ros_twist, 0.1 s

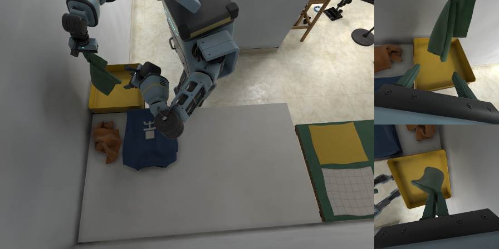R 536 -68 350, 17 -5 -98, 95 -26 18, 7. L 392 53 255, 60 -45 -67, -59 -81 1, 80. Base. Camera 311 708 1114, -13 -33 -94, -93 36 1

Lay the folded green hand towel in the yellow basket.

right_twist: {linear: {x: 0.000, y: 0.000, z: 0.000}, angular: {x: 0.00, y: 0.00, z: 0.00}}
right_gripper: {position: 0.005}
left_twist: {linear: {x: 0.046, y: -0.070, z: -0.037}, angular: {x: -0.05, y: -0.05, z: 0.08}}
left_gripper: {position: 0.080}
cmd_vel: {linear: {x: 0.000, y: 0.000}, angular: {z: 0.00}}
